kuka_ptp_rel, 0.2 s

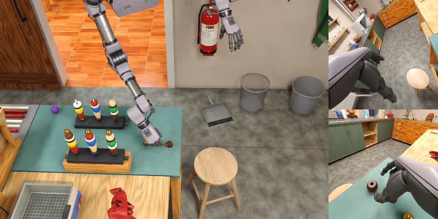R joints 18 -6 55 22 -36 5, 563 -125 53, 2 50 -86, 99 -14 -6, 36, tips 15 11 124, 24 81 126, 5 43 74, -11 40 66, -27 38 59. L joints 4 74 125 -122 71 -144, 418 340 433, 0 0 -100, -100 0 0, 96, tips 15 12 123, 26 -105 124, 5 -106 125, -16 -106 122, -40 -102 103. Torso joints 801. Base. Camera 1574 -539 1482, -62 27 -73, 44 90 -5

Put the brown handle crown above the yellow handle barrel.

R: PTP_REL {A1 3.05, A2 -1.00, A3 -8.30, A4 1.32, A5 5.21, A6 -2.23}
R: GRIP(31.7)
R: SET_thumb({thumb_x 0.0, thumb_y 4.8, thumb_z 0.0})
R: SET_index({index_x -1.0, index_y -4.2, index_z 0.0})
L: PTP_REL {A1 0.02, A2 -0.20, A3 0.08, A4 -0.11, A5 0.15, A6 0.02}
